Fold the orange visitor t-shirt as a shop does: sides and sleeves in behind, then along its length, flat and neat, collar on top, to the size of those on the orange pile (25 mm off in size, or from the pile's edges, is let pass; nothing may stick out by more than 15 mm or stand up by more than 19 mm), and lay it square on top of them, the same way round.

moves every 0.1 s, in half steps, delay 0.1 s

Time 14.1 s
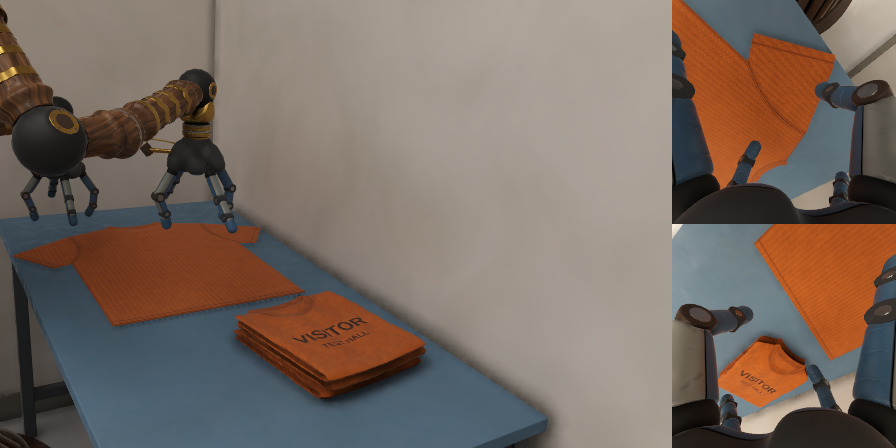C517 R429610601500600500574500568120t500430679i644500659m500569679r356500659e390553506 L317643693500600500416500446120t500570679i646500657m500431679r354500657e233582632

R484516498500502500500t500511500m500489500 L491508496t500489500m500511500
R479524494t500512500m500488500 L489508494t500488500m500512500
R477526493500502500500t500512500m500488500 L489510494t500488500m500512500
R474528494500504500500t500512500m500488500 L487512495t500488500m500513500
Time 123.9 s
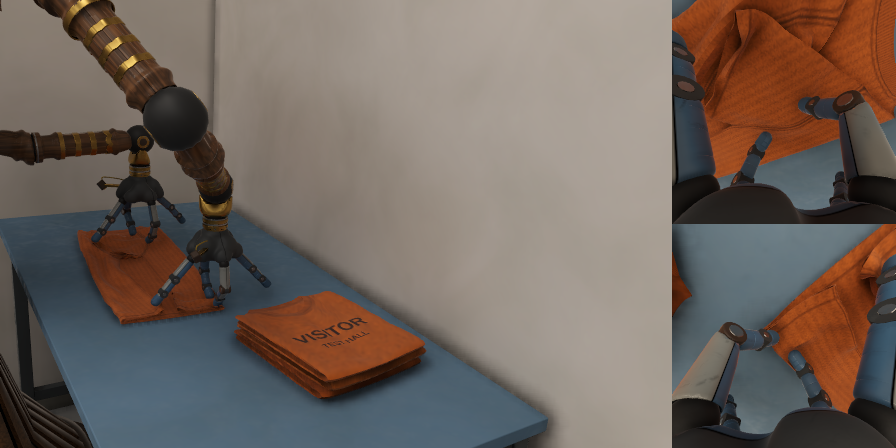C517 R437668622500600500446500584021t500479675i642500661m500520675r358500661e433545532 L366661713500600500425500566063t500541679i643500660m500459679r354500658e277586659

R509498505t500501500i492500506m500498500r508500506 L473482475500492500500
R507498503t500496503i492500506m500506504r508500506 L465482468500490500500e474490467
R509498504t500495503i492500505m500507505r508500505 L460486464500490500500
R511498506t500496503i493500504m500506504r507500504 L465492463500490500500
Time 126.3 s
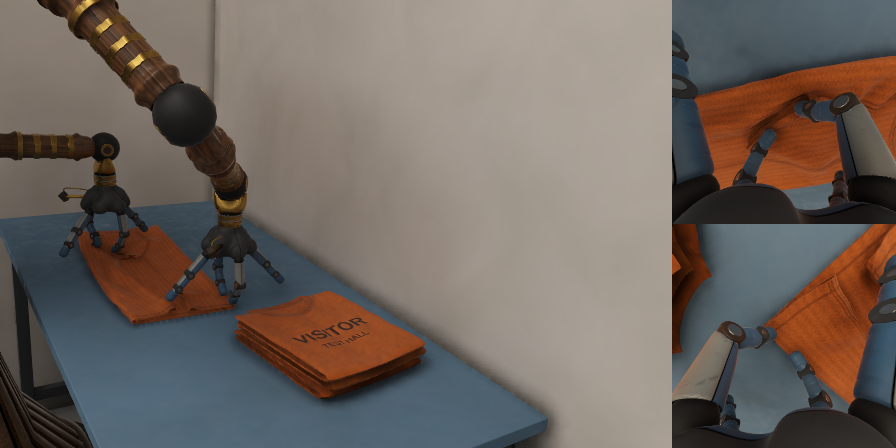C517 R444665626500600500446500584041t500469679i645500658m500529679r355500658e436544536 L347664694500600500413500550037t500530675i644500660m500474674r357500660e258579642

R494478504m500507500r498500498 L493480508500506500500t500512506i504500496m500483508r495500496
R493478506 L490482509500508500500
R493486506t500499500 L493488506500506500500
Rm500501500
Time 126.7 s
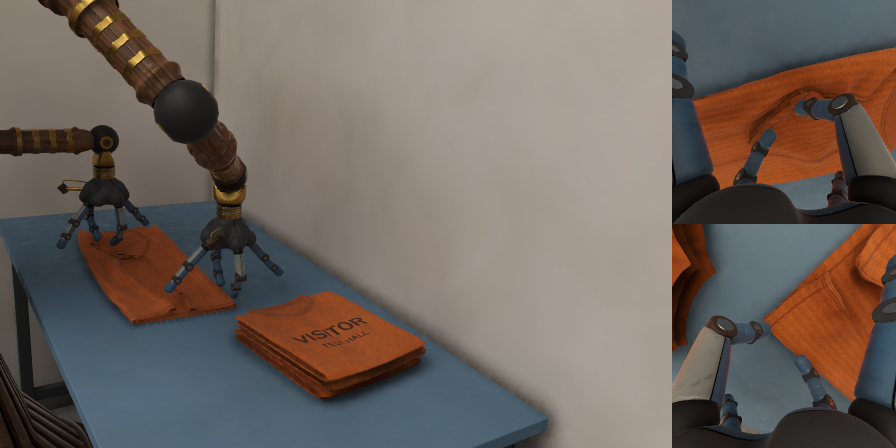C517 R444661627500600500446500584059t500461679i646500658m500539679r356500660e437542535 L346660695500600500416500555050t500536679i644500659m500467678r354500658e257578642

hold
hold
hold
L501500498 B500500502
L505500498500502500500 B499501504
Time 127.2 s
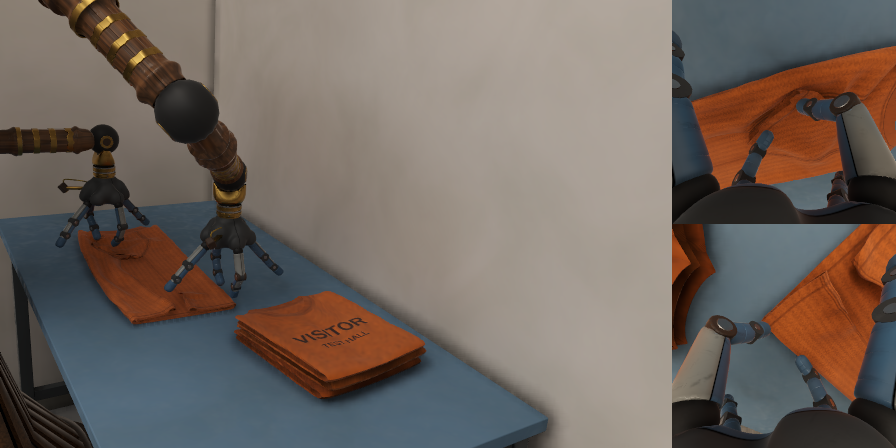C517 R444661627500600500446500584060t500460679i646500658m500540679r356500659e437542535 L346660696500600500416500555055t500538679i646500657m500463679r355500658e257579642

L510500497500504500500 B498501506
L510498497 B498501507
L511498493500504500500 B498501509
L516500491 B497502511
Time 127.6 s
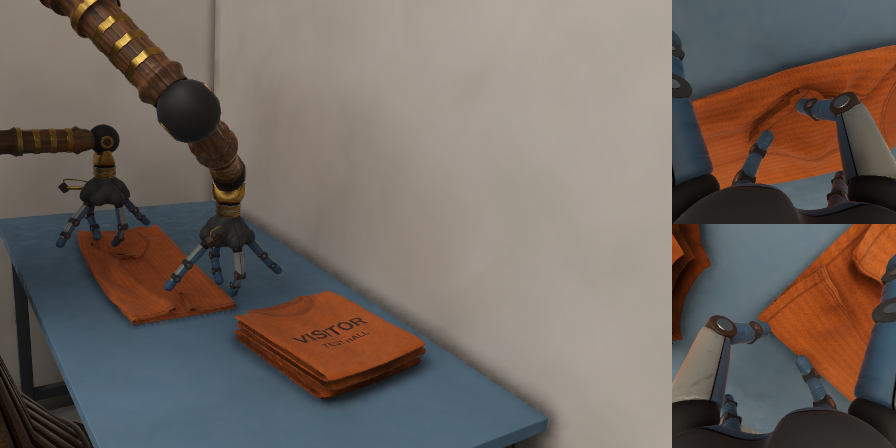C517 R442661630500600500445500583060t500460679i646500658m500540679r356500659e438542539 L346659696499600500416499555055t500538679i646500657m500463679r355500658e257579643

L520500493498504499500 B497502512
L522500493499506497500 B497502513
L524500492501508498500 B496502515
L527500491500508500500 B496502517
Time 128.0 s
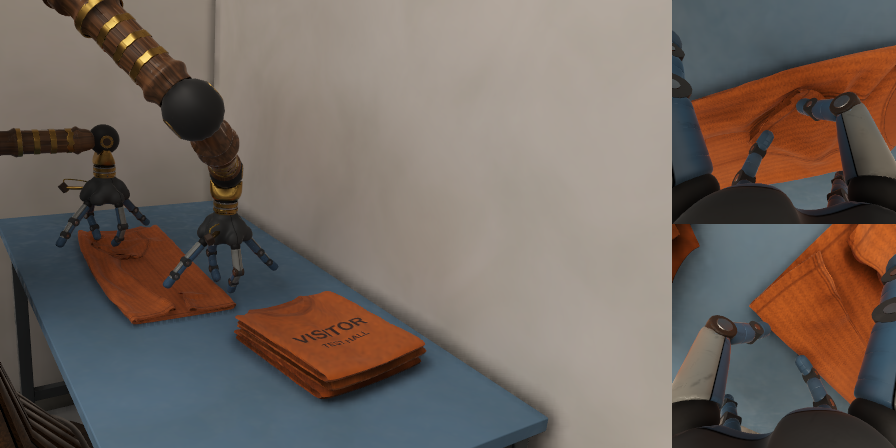C517 R440661635500600500442500581060t500460679i646500658m500540679r356500659e439542542 L347660695500600500417500555055t500538679i646500657m500463679r355500658e257580643

L528498489500506500500 B496503518
L530498488500506500500 B495503519
L532500489498508499500 B495503520
L534500489499508497500 B495503521
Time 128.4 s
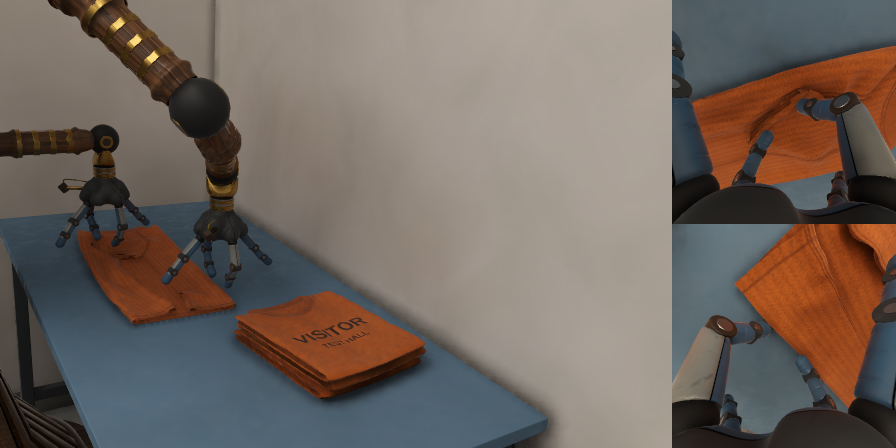C517 R436661642500600500437500578060t500460679i646500658m500540679r356500659e440542550 L346660695499600500417499555055t500538679i646500657m500463679r355500658e256582644

L535500486500508500500 B495503521
L537498486500510500500 B494503522
L537498486500510500500 B494503523
L537498486501510498500 B494503523
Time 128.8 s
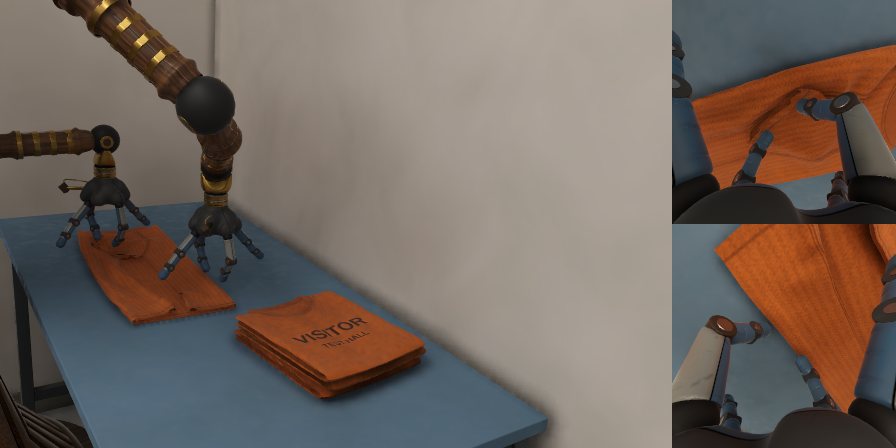C517 R431661651500600500432500574060t500460679i646500658m500540679r356500659e441542559 L347660695499600500417499555056t500538679i646500657m500463679r355500658e255584646

L538500484499510497500 B494504523
L540500485498510499500 B494504524
L539498487500508500500 B494503524
L539498487501508498500 B495503524
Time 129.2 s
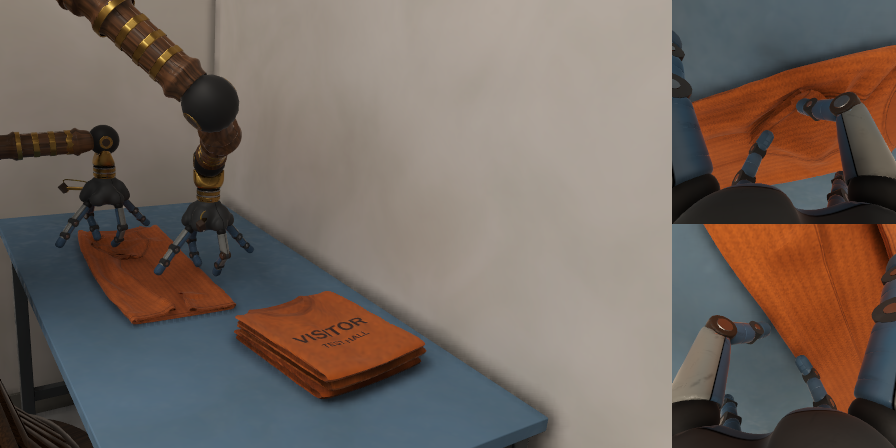C517 R424661661500600500426500568060t500460679i646500658m500540679r356500659e441542571 L347660695499600500417499556056t500538679i646500657m500463679r355500658e254586648

L538498484499510497500 B495504523
L537500486498510499500 B494504522
L535500486500508500500 B494503522
L534498485501508498500 B495503522
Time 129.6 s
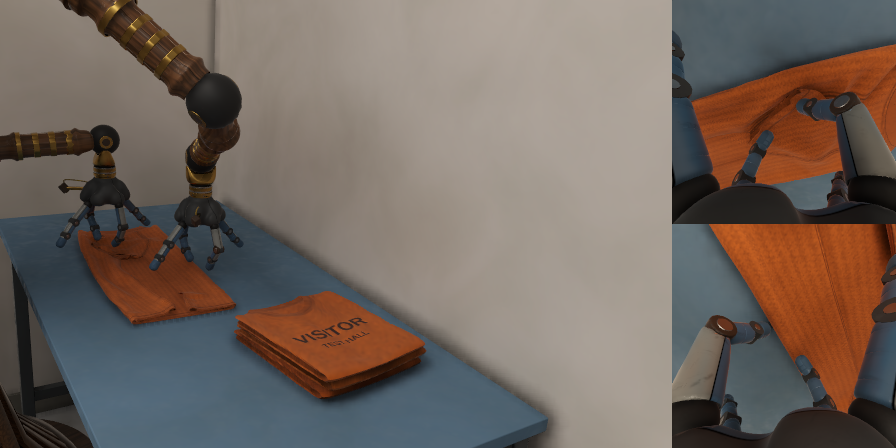C517 R418661668500600500422500563060t500460679i646500658m500540679r356500659e441542579 L347660695499600500417500556056t500538679i646500657m500463679r355500658e253586649

L533498487501508498500 B495503521
L532498489498508499500 B495503520
L530498488498508499500 B495503519
L528498489500508500500 B496502517
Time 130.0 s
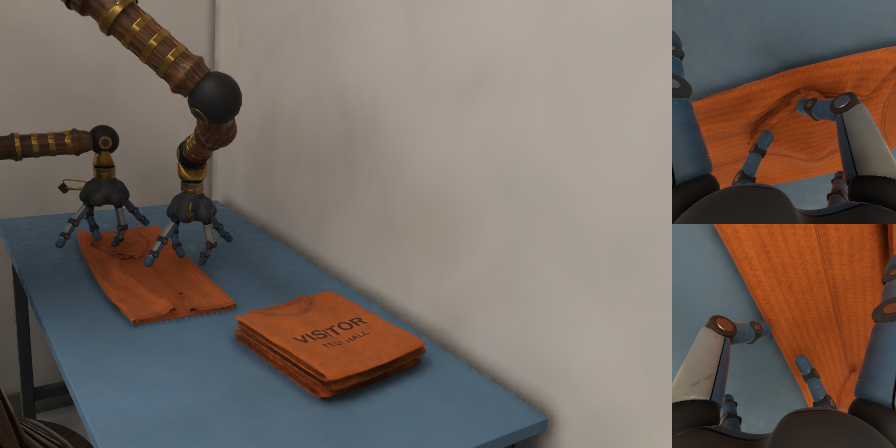C517 R410661676500600500418500557060t500460679i646500658m500540679r356500659e440542590 L347660695499600500417500555056t500538679i646500657m500463679r355500658e252587651

L525500490501506498500 B496502516
L525498490501506498500 B496502515
L521498491500506500500 B496502514
L517498494498504499500 B497502512
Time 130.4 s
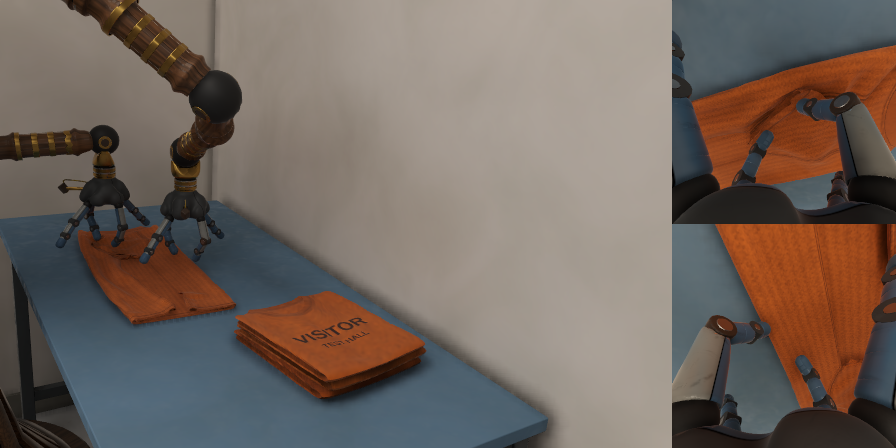C517 R405661680500600500415500553060t500460679i646500658m500540679r356500659e439542594 L347660695499600500417499555056t500538679i646500657m500463679r355500658e251587652

L515500493498504499500 B498502511
L513500494 B498501509
L510498495501502498500 B498501507
L508498497501502498500 B499501505
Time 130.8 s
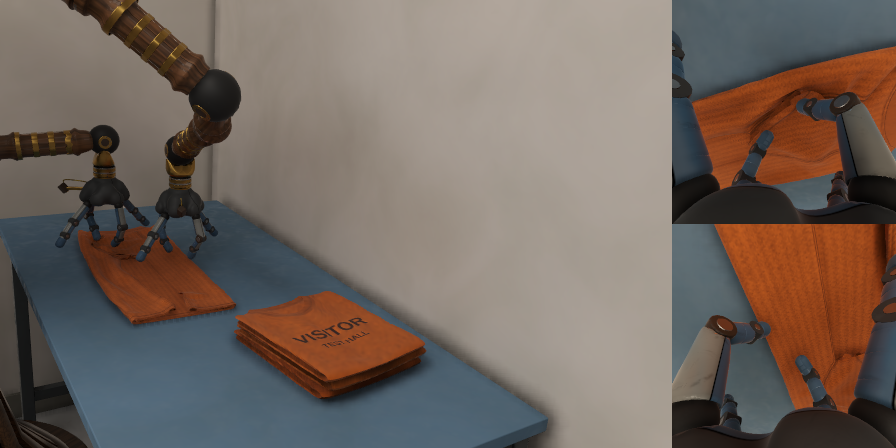C517 R401661684500600500414500550060t500460679i646500658m500540679r356500659e438542600 L346660695499600500416500555056t500538679i646500657m500463679r355500658e251587653

L503498497500502500500 B499501504
L501498498
hold
hold
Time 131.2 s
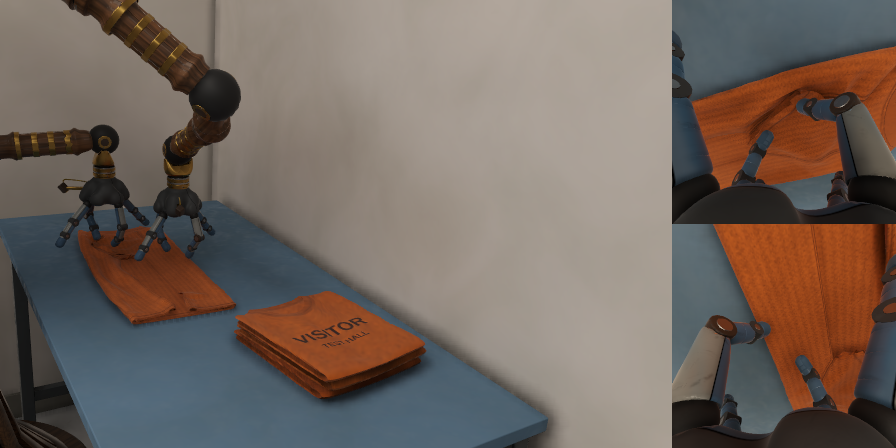C517 R400661685500600500413500549060t500460679i646500658m500540679r356500659e437542601 L346660695499600500416500555056t500538679i646500657m500463679r355500658e251587654

R499496502500486500500t500503500m500497500r498500498 L495496496500490500500t500497500m500503500
R503494503500472500500t500509500m500491500 L493492491501482498500t500495500m500505500
R505494504500468500500t500504500m500498500 L492492486501478498500t500495500m500505500
R500494504500468500500t500509496i497500503m500487495r499500499 L493492485500476500500t500495500m500505500
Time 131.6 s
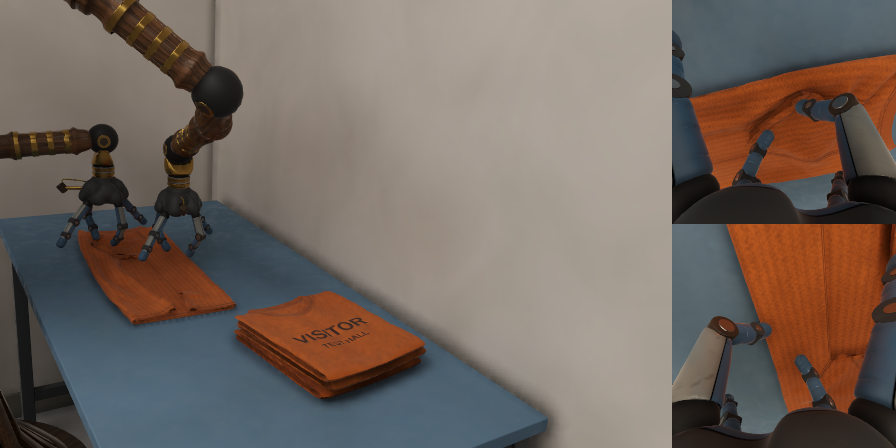C517 R401660685500600500408500540053t500464679i646500658m500537679r356500660e439540603 L346659694500600500413500549051t500535679i646500657m500465679r355500658e250587653

R500494504500468500500t500503500i500500499m500497500r497500497 L495492485500476500500t500495500m500505500
R500496504500468500500t500503501m500497501r497500497 L497494484500478500500t500496498i500500501m500505498r500500499
R499496504500470500500t500501502i501500499m500499502 L498496482500478500500t500488494i496500503m500518491r502500502
R499496502500470500500t500507497i502500498m500489496r498500498 L497498480500476500500t500497499i499500501m500504498r499500499
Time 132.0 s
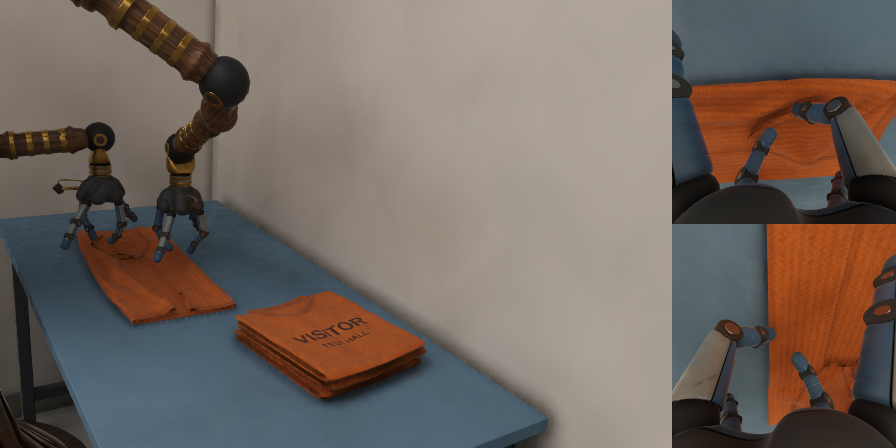C517 R401659687500600500401500515041t500470679i643500660m500530678r357500661e441535607 L345657691500600500405500532038t500529678i646500657m500471678r356500659e249587651

R497498503500470500500t500518491i499500500m500474486r501500501 L498498476500474500500t500493498i496500504m500510496r499500499
R497498503501470498500t500500501i505500496m500501501r495500496 L501498475500472500500t500489495i494500505m500515492r503500503
R496498500500470500500t500493504i503500497r495500496 L502500471500472500500t500505503i502500498m500492505r496500497
R493498502500468500500i503500497 L503500469500472500500m500487507
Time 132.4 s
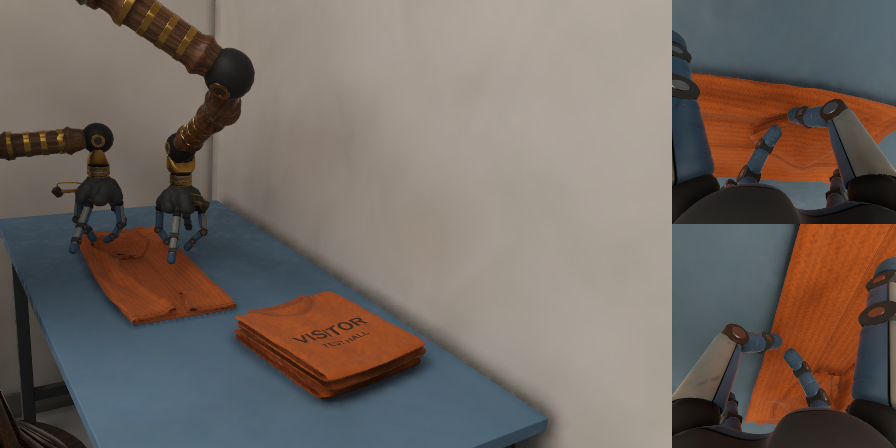C517 R401659687501600500400501492013t500482674i639500663m500514672r358500661e443531612 L346657686500600500401500512013t500518674i642500661m500486672r359500662e248587649

R497498503500470500500i505500496 L506498466501472498500
R495498502500472500500i503500497 L509498465501472498500
R495498502500476500500 L508498467498474499500
R495498502500480500500i505500496 L510498469498476499500
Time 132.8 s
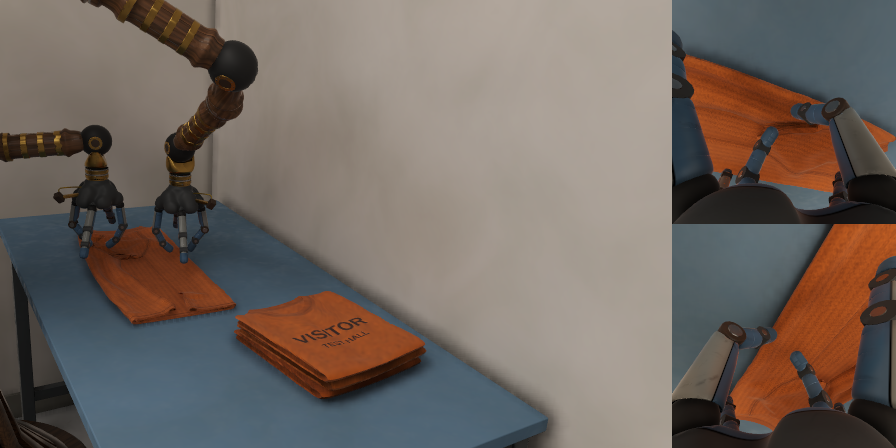C517 R401659688500600500405500468036t500472679i641500662m500527679r354500658e444527617 L348657679500600501401500489035t500527679i646500658m500473678r354500658e247587648

R495498502500484500500i507500494 L512500468500476500500
R495498502500486500500 L512502468500476500500
R493500502500486500500i505500496 L512502468500478500500
R492500499500488500500 L514502469500478500500
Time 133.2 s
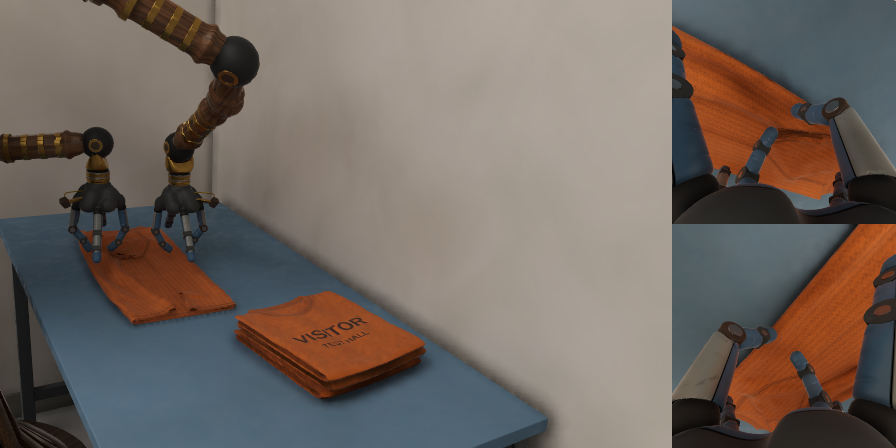C517 R400659689500600500410500455036t500472679i644500660m500527679r354500658e445525620 L351657672499600500405500470035t500528679i646500657m500473679r354500658e249587649

R492500499500490500500i501500499 L514502469499480497500
R494502500500490500500 L513504473499482497500
R494502498500492500500 L509506478498486499500
R494502498 L506506483500490500500
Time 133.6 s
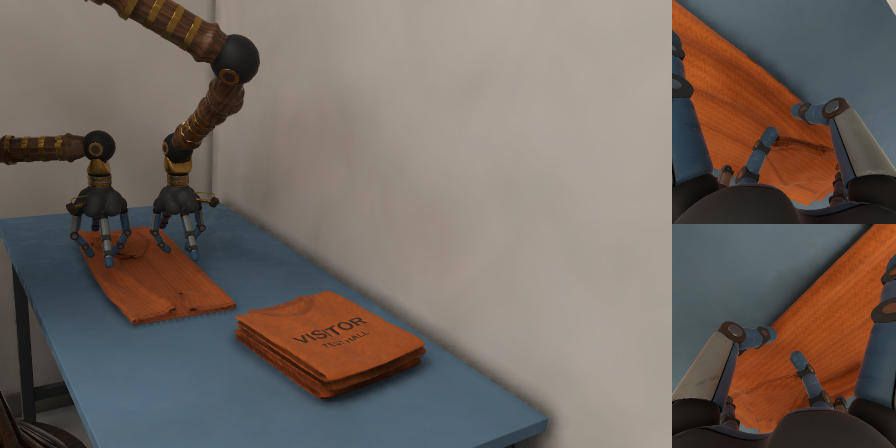C517 R399660689500600500415500448036t500472679i646500657m500527679r354500658e444524622 L354658665500600500411500455035t500528679i646500657m500473679r354500658e251587650

R494504500 L504506489500492500500
R496506499 L503508493498494499500
R496510499 L500512496499496497500
R496512499 L500516496501496498500
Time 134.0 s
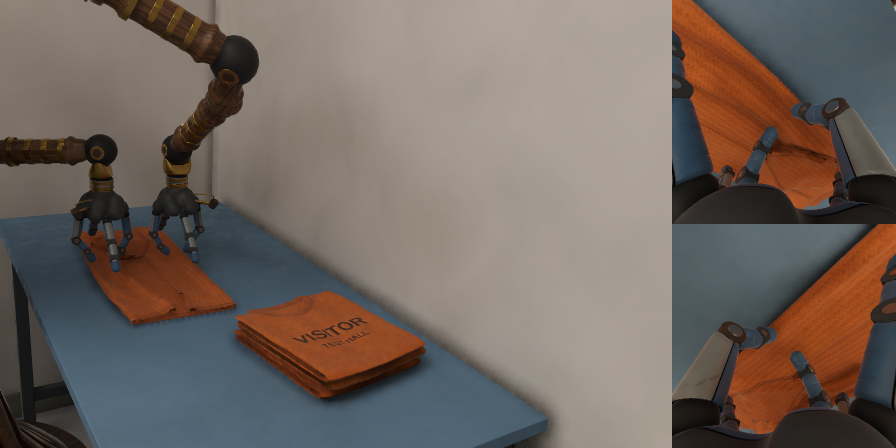C517 R398661688500600500416500446036t500472679i646500658m500527679r354500658e444525622 L356660662499600500414499449035t500528679i646500657m500473679r354500658e252587652

R496514499 L500518496500496500500
R496516499e490522492 L499520497
R496520499e487530484 L498522499500498500500
R499518497e487530482 L499520497
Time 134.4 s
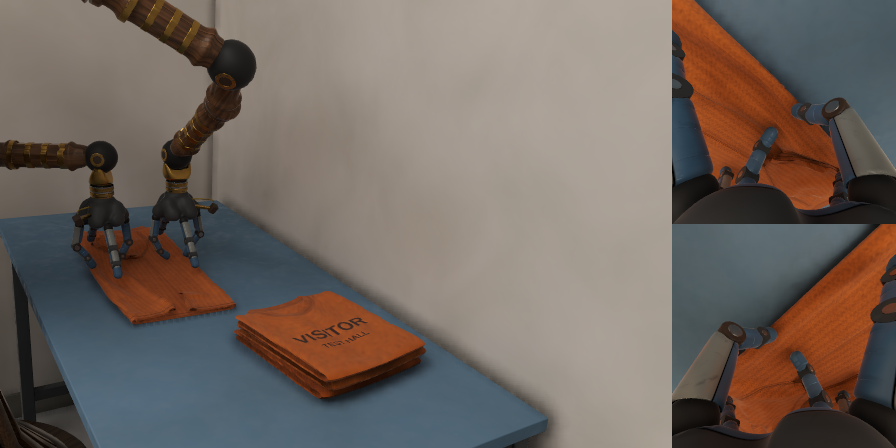C517 R398665688500600500416500446036t500472679i646500658m500527679r354500658e442528622 L356665662499600500415499447035t500528679i646500657m500473679r354500658e253587652

R498510499 L499512497
R496506499 L496504499m500499501
Lm501498501
R496504499500498500500t500498501
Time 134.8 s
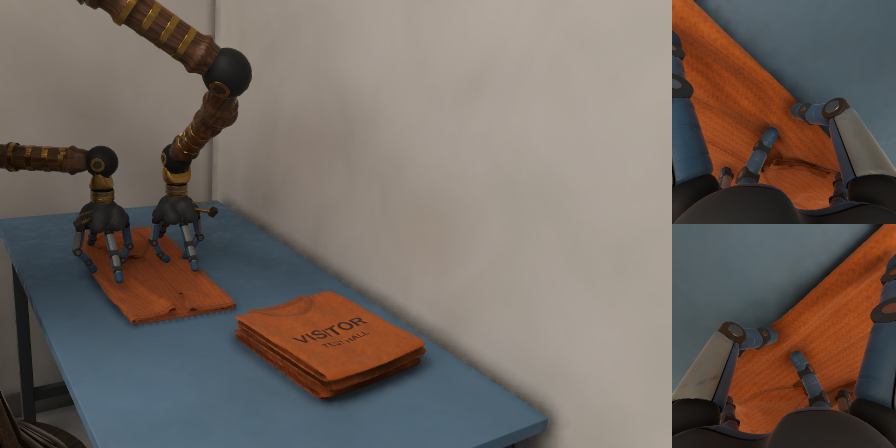C517 R398667688500600500416500446034t500474678i646500658m500527679r354500658e441532619 L356667662500600500416500446034t500528679i646500657m500474678r354500658e253586653

Lm501497502
R497502497t500495501m500503500 L496500499t500503500m501495502
R497494497m500504501 L496492499m501494502
R497486497500502500500t500495502 L497486497499500497500m501494502
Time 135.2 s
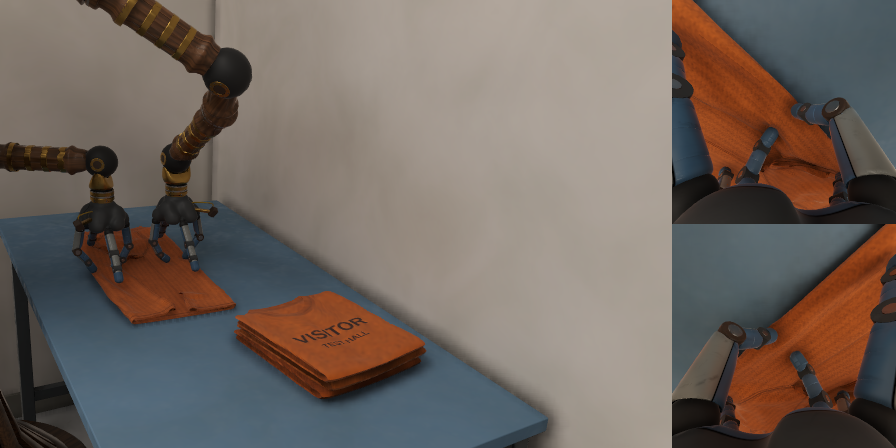C517 R398667688500600500416500446035t500473678i646500658m500527678r354500658e441532619 L356667662500600500416500446035t500528679i646500657m500473678r354500658e253587652

R499482497500504500500t500496502m501503501 L499482497m500495501
R500480496500504500500t500497501m501500500 L499480497500500500500m500499500
R500478496500504500500t500499500m500499500 L500478496t500499500m500502499
R500480496500506500500t500502499 L500480494
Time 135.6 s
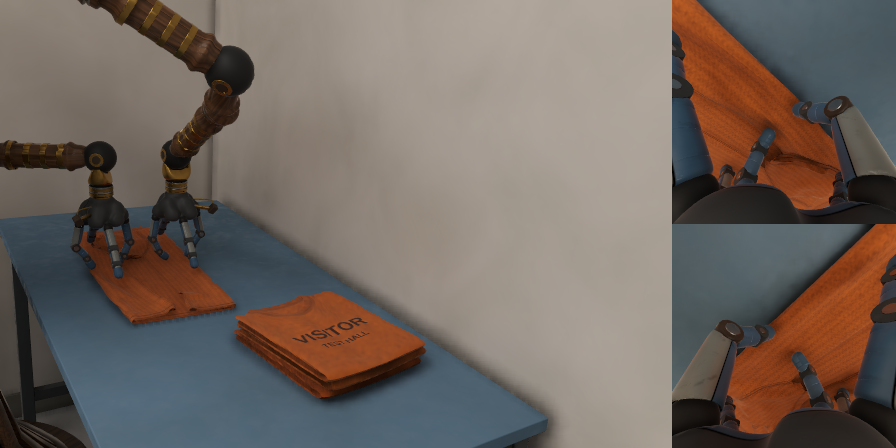C517 R398664688500600500415500448044t500468680i646500658m500531679r354500658e442530618 L356664661501600500416500446043t500530679i646500657m500468680r354500658e252587652

R500480496500508500500t500503499 L502480494
R504480491500508500500 L504480491
R510478480498510499500 L509478482
R515476472498512499500 L515478472
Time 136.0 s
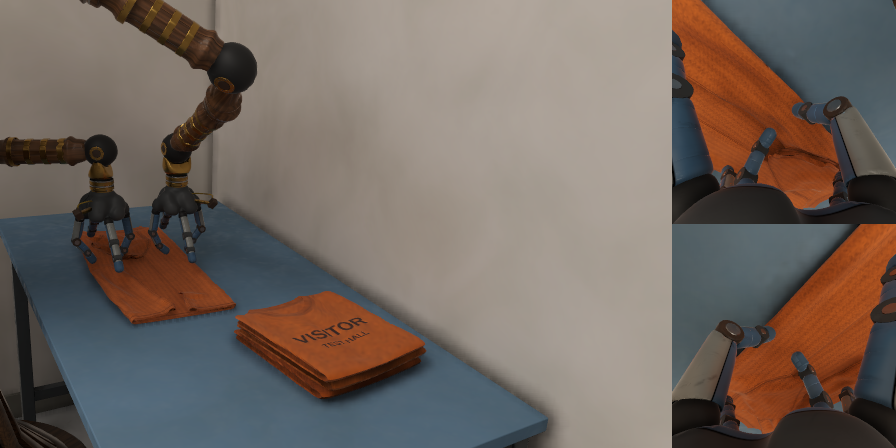C517 R399659687500600501412500452041t500470679i646500658m500530679r354500658e444528615 L357659660501600500416500446040t500529679i646500657m500470679r354500658e253587652

R521476461500514500500 L521476461
R527478452500514500500 L526478454
R531482447500516500500 L531482447
R533486446500516500500 L531486446
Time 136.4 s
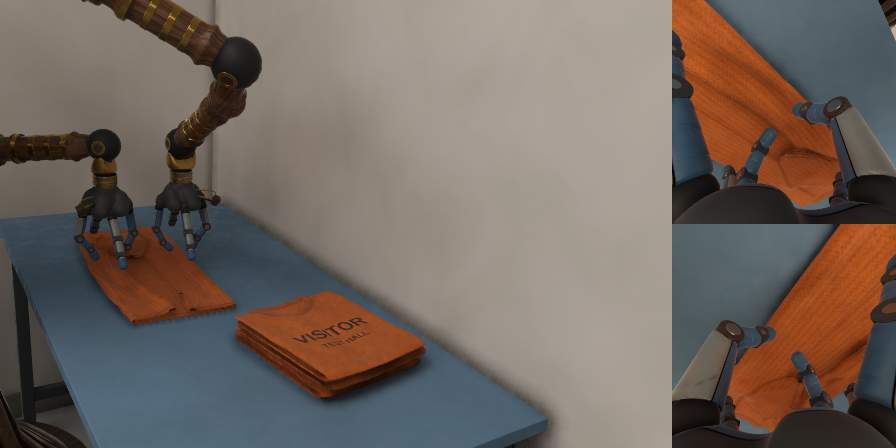C517 R405654677500600500407500463040t500470679i646500658m500530679r354500658e449524601 L363654650500600500416500446040t500529679i646500657m500470679r354500658e260586657

R534492444500516500500 L534490444
R536496439498516499500 L536496439
R542498430497516501500 L542498430
R549500422500516500500 L547498422
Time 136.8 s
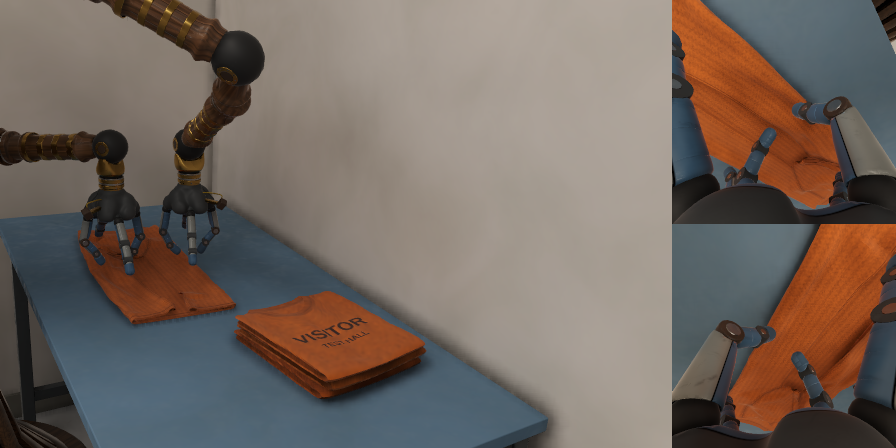C517 R413653665500600500403500474040t500470679i646500658m500530679r354500658e450521590 L371653639500600500416500446040t500529679i646500657m500470679r354500658e269584661

R551500417500516500500 L551498417
R549500416500516500500e491486411 L551500417
R547500422500514500500e478502402 L547500422
R540502429500510500500e479500419 L542500430
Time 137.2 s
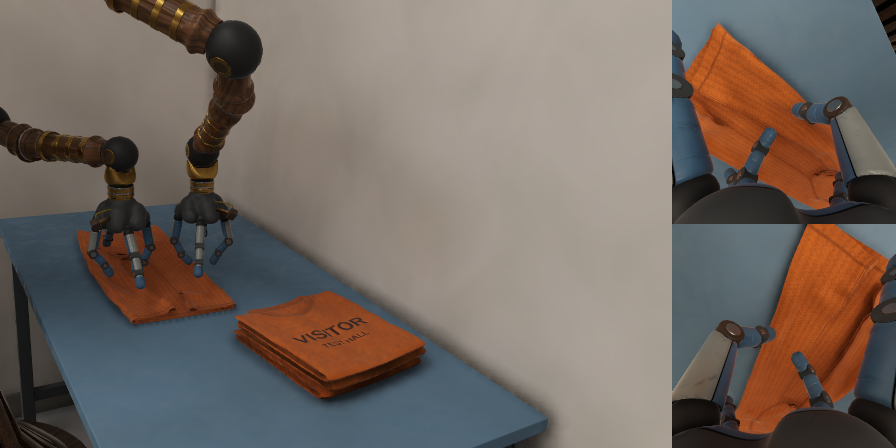C517 R424653648500600500401500487040t500470679i646500658m500530679r354500658e450516571 L382653621500600501416500446040t500529679i646500657m500470679r354500658e287577662

R534502440498506499500e489488449 L535500441
R530504449498504499500 L530502449
R528506455500504500500 L528506455
R525508458500504500500 L525508458
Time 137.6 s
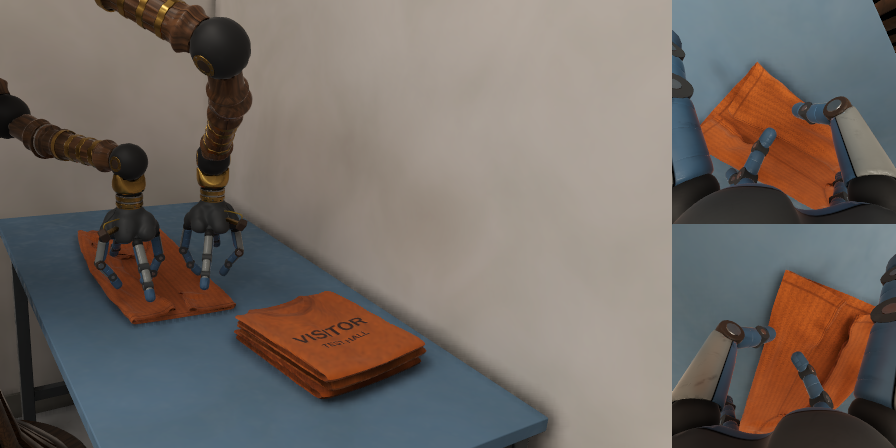C517 R433654634500600500400500492040t500470679i646500658m500530679r354500658e447515557 L391653607500600501416500446040t500529679i646500657m500470679r354500658e301571657

R522510459 L523510462
R521512463 L520512465
R516512470501502498500 L516512470
R510510478 L510510478
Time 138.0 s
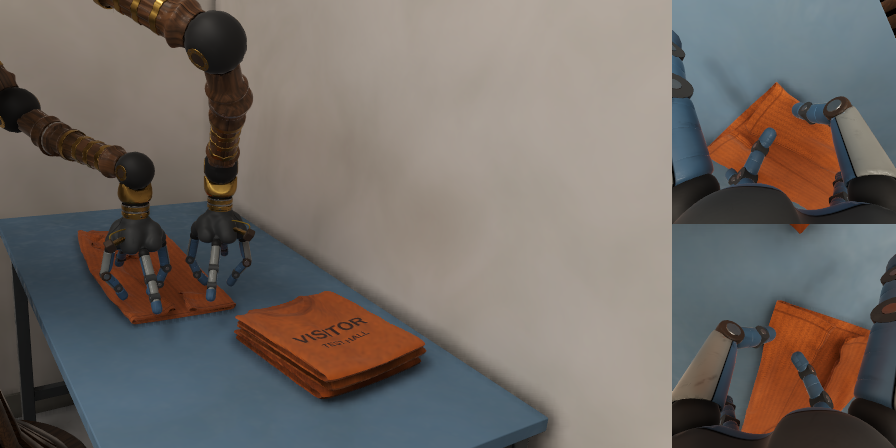C517 R439657625500600500400500494040t500470679i646500658m500530679r354500658e445512552 L397656598500600500416500446040t500529679i646500657m500470679r354500658e309565651

R504504489 L502506490
R499500497
hold
hold
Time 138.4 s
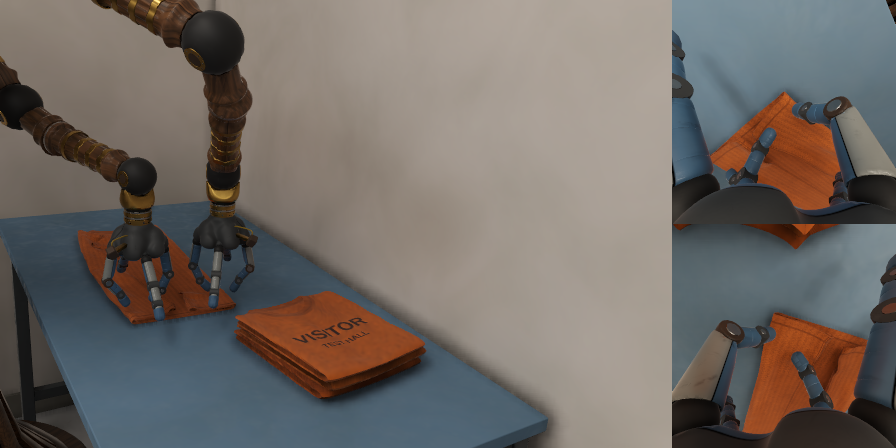C517 R441658622500600500400500495040t500470679i646500658m500530679r354500658e444513550 L399658595500600500416500446040t500529679i646500657m500470679r354500658e311564649

L498498499
hold
R496496499
R496496499
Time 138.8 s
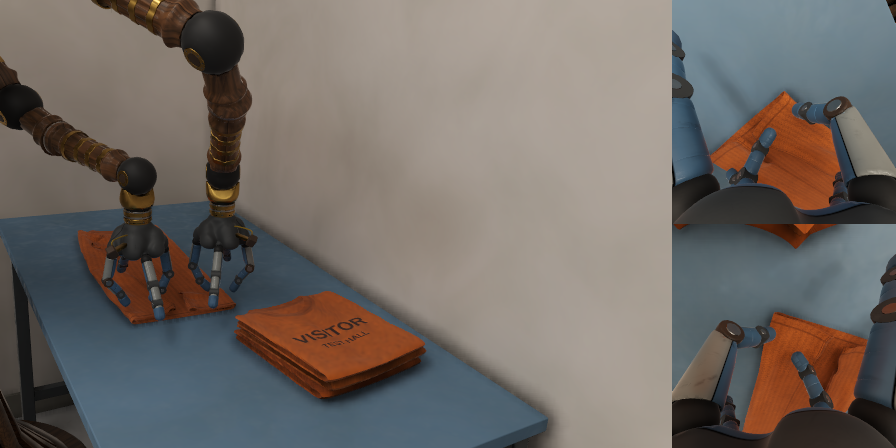C517 R440658622500600500400500495040t500470679i646500658m500530679r354500658e444513550 L399658595500600500416500446040t500529679i646500657m500470679r354500658e311564649

hold
hold
R499504497t500501500m500499500 L498506499t500497500m500504500
R500512494t500506497i498500502m500491496r502500502 L501512498t500494497i498500502m500509496r502500502
